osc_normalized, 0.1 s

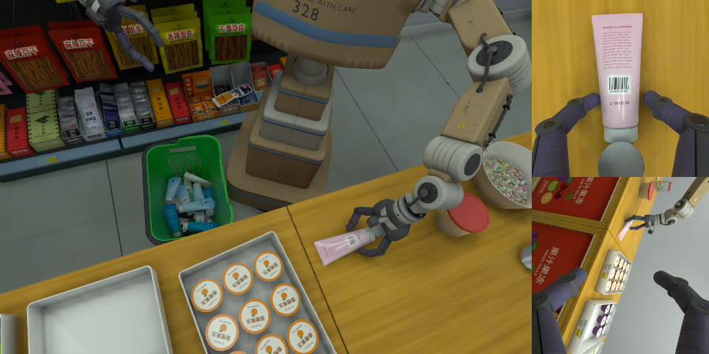R 391 -359 1054, 32 85 -43, 8 43 90, 76, tips 0 -47 146, 0 46 146. L 592 203 825, 19 -30 -94, -83 -55 0, 47, tips 0 34 146, 0 -30 147. Camera 875 -59 1542, -47 0 -88, -22 97 12

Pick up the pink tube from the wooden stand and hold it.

[0.000, 0.000, 0.000, 0.000, 0.000, 0.000, -0.20, 0.000, 0.000, 0.000, 0.000, 0.000, 0.000, 0.000, 0.000, 0.000, 0.000, 0.000, 0.000, 0.60, 0.000, -0.010, 0.000, 0.000, 0.011, 0.000]
